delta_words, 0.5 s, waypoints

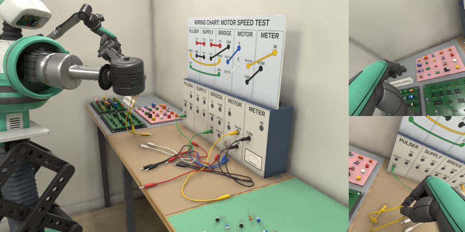R -165 292 1225, -6 97 23, 97 0 26, 0, tips 14 41 125, 17 50 125, 6 45 63, -10 43 56, -22 42 51. L -321 157 1490, 0 100 0, -70 0 -71, 96, tips 15 12 123, 21 -106 124, 4 -106 125, -13 -107 122, -28 -104 102. Base. Camera 510, 0 31 95, 100 1 0

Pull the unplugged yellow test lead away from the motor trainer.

R left 29 down 38 near 13 tipnear 2 open 1t502519493i503482492m500499501r500500500l500500500 L right 0 B500500500
